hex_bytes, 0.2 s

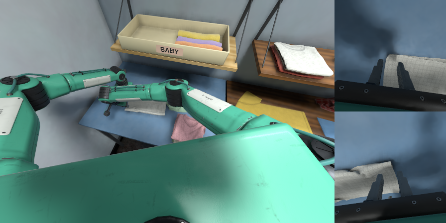R -294 655 423, 8 95 29, -98 3 18, 30. L -280 661 526, 4 100 6, 98 -3 -18, 30. Base. Camera 702, 0 87 50, 100 0 0

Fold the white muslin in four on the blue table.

81580483F800800800BAC7F87FD840800800800B99800800800
